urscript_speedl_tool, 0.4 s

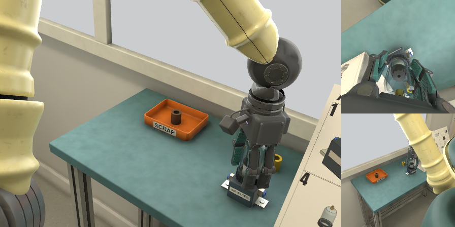R 183 479 548, 0 100 0, -16 0 99, 60. Camera 1353, 3 54 84, 100 -5 0

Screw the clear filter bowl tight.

speedl(in_tool([0.000, -0.003, 0.001, 0.00, 0.00, 1.98]), a=5)
rq_move(215)
